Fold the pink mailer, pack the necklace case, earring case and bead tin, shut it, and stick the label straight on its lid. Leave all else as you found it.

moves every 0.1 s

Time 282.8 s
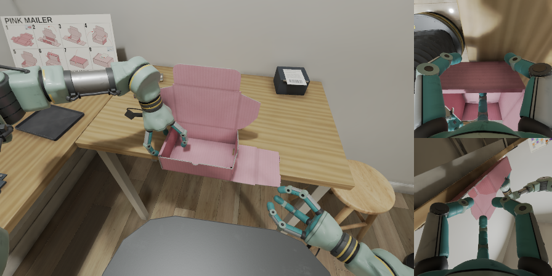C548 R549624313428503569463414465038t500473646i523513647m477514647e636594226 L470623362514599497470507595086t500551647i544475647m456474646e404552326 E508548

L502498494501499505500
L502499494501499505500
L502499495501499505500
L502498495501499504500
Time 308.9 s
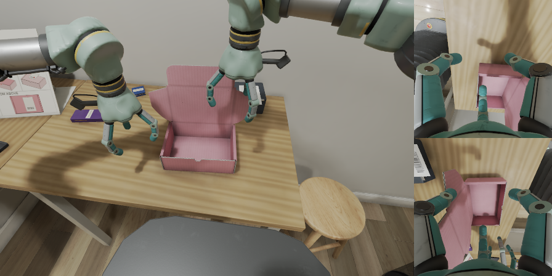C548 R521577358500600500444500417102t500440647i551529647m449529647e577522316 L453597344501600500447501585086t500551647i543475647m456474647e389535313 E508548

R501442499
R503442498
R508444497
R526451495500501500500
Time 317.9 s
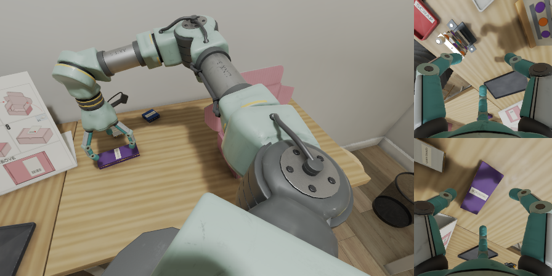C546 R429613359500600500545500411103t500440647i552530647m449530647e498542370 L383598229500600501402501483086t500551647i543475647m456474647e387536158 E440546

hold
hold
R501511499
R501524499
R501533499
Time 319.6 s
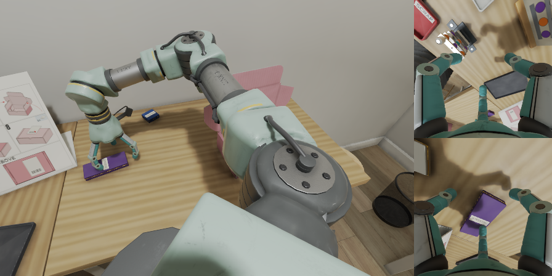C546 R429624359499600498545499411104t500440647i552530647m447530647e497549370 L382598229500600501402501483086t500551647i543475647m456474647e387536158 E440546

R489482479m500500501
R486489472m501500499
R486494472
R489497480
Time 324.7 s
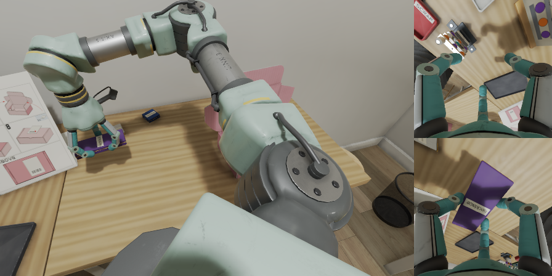C546 R429601348500600500545500411057t500455647i526520645m474520644e499534369 L383598229500600501402501483086t500551647i543475647m456474647e387536158 E440546

R565484491500502500500
R570489491
R571493491500502499500i494489497m506489497
R572496492499502499500
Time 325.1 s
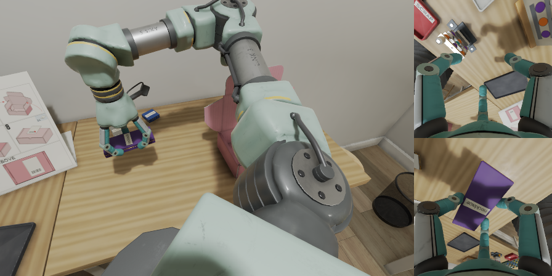C546 R454596345499600500543501410057t500455647i526520645m475519645e519533373 L383597229500600501402501483086t500551647i543475647m456474647e387536158 E440546

R571497494499502499500
R571498500500502499500
R570499509500502499500i495488497
R570499516500502499500
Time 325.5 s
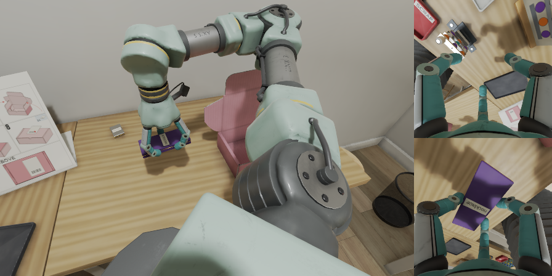C546 R478595344500600500541500409057t500455647i526519645m475519645e543538372 L382597229500600501401501483086t500551647i543475647m456474647e387536158 E440546

R569499520500502500500
R569499520500502500500i492491497m507491497
R569499520500502499500
R569500520500502499500
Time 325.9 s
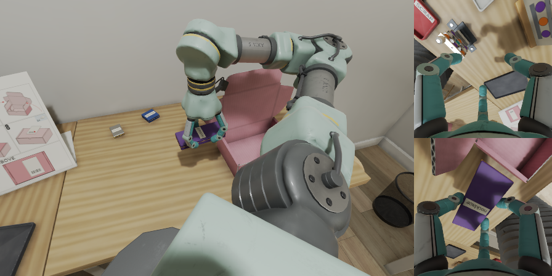C546 R502596352499600500538500408057t500455647i526520645m475519645e570551363 L382597229500600501402500483086t500551647i543475647m456474647e387536158 E440546

R568503519500502499500e560534456
R568509517500502499500e556525451
R567514516501502499500e555514446
R566519515501502499500e550506444
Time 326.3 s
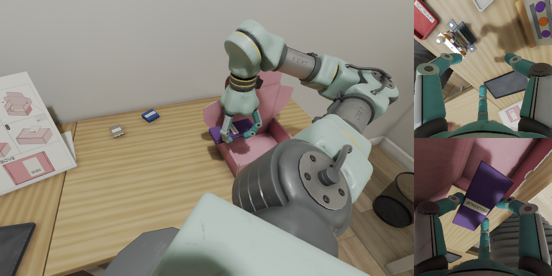C546 R522598357499600499536500407057t500455647i525520645m475519645e591561346 L382597229500600501401500483086t500551647i543475647m456474647e386536158 E440546

R564521513501502499500e542506445
R551518509e529504457
R531511505
hold
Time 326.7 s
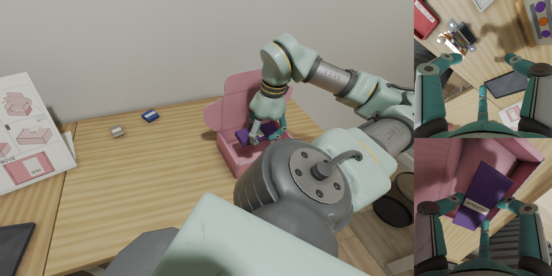C546 R542605362499600499534500406057t500455647i525520645m475519645e603563330 L382597229500600501401500483086t500551647i543475647m456474647e386536159 E440546

hold
hold
hold
hold
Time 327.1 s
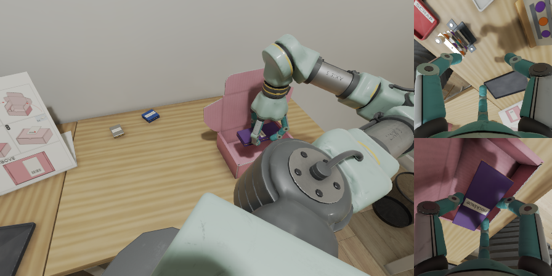C546 R544606362500600500535500406057t500455647i525520645m475519645e604563329 L382598229500600501401501483086t500551647i543475647m456474647e386536159 E440546

R499510502500499500500
R498523505500498500500
R497536506
R499540503e499519496
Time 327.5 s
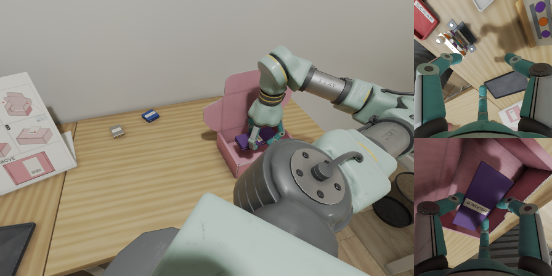C546 R543613364500600500536500407057t500455647i525520645m475519645e603565330 L382598229500600501402500483086t500551647i543475647m456474647e386536159 E440546

R500538500e498521495
R501533499
R500524499
R500517499
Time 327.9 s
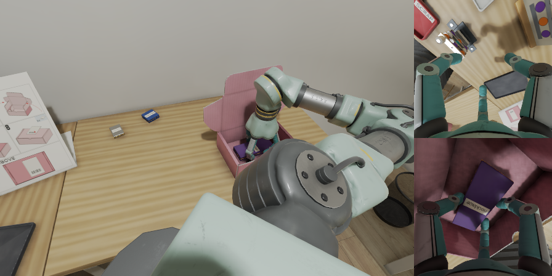C546 R543626364500600500536500407057t500455647i525520645m475519645e602571328 L382597229500600501402500483086t500551647i543475647m456474647e386536159 E440546

R500508498
hold
hold
hold
Rt500512498i494493498m505493498
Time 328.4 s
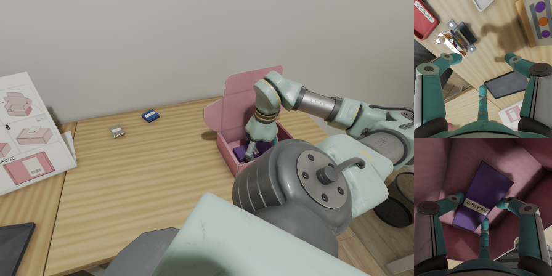C546 R543628364500600500536500407058t500454647i525520645m475520645e603572327 L382598229500600501402500483086t500551647i543475647m456474647e386536159 E440546

Rt500504499i498497499m502498499
Rt500499500i501500500m499500500
Rt500498500i502501500m498501500
Rt500498500i503501500m497501500
Rt500497500i504502500m496502500
Rt500491500i516506501m483506501
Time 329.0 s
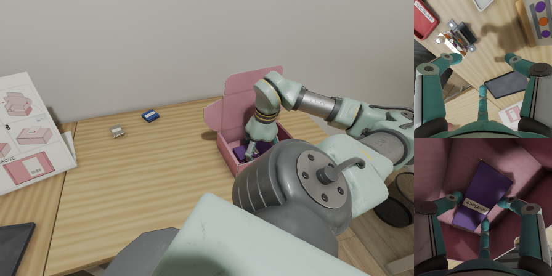C546 R543627364500600500536500407064t500451647i528522645m472522645e603572327 L382598229500600501402500483086t500551647i543475647m456474647e386536159 E440546

Rt500493500i515505501m485505501
Rt500498500i511503501m489503501
Rt500504500i505500500
Rt500505500m498500500
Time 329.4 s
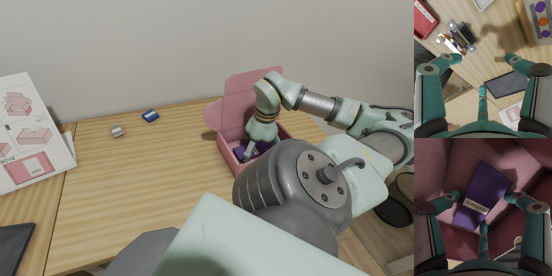C546 R543627364500600500536500407086t500447647i543526646m457526647e602572327 L382598229500600501401500483086t500551647i543475647m456474647e386536159 E440546

Rt500503500
hold
hold
R500480500t500492500i508504500m492504500
R500460500t500484500i515508500m485508500e501484507
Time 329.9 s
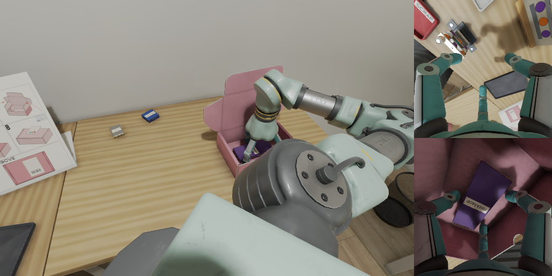C546 R543625364500600500536500407095t500444647i548528646m452528647e603572327 L382598229500600501401500483086t500551647i543475647m456474647e386536159 E440546

R499445499t500477500i521512500m479511500e499477511
R496444497500501500500t500481500i518510500m482510500e496477514
R486449495500503500500e491479521
R474457492500506500500e483485530
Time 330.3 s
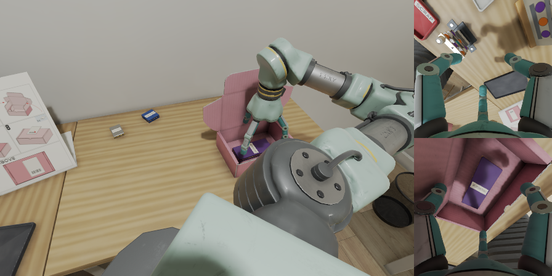C546 R540606364500600500534500406140t500423647i568539646m432539647e602564332 L382598230500600501402500483086t500551647i543475647m456474647e386536159 E440546

R456467488500510500500t500496499
R441476484500514500500
R431483479500516500500t500497498
R427487475500517500500
